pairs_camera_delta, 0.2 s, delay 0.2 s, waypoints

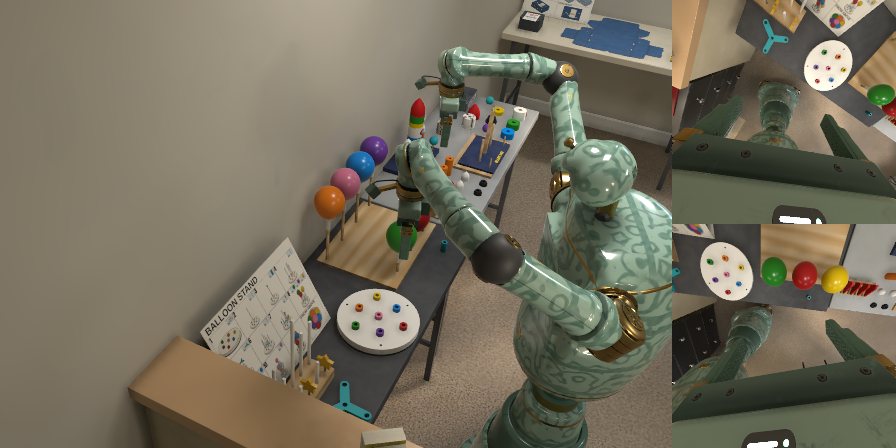R 306 -261 1881, -4 78 62, 12 -62 78, 110. L 157 30 1508, -4 78 62, 12 -61 78, 110. Base. Camera 1497, 4 -78 -62

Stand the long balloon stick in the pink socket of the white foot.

R: position x=+1 y=+0 z=+0 rotation rx=+0.0 ry=+0.0 rz=+0.1 | L: position x=+0 y=+0 z=+0 rotation rx=+0.0 ry=-0.1 rz=+0.0 | base forward=+1 left=-1 turn_left=-0.1
